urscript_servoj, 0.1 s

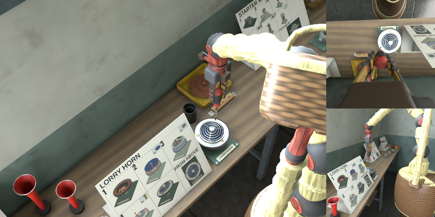R joints -7 7 26 96 0 51 164, 561 68 250, 0 0 -100, -40 92 0, 30. Torso joints 260. Base. Camera -312 505 1552, 56 -14 -82, -34 -94 -7
servoj([-0.1269, 0.1185, 0.4596, 1.6735, -0.0012, 0.8894, 2.8572])
rq_move(197)
set_torso([0.260])
set_base([0.000, 0.000, 0.0000])

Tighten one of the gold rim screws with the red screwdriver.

servoj([-0.1265, 0.1087, 0.4587, 1.6782, 0.0025, 0.8863, 2.5538])
rq_move(254)
set_base([0.000, 0.000, -0.0001])
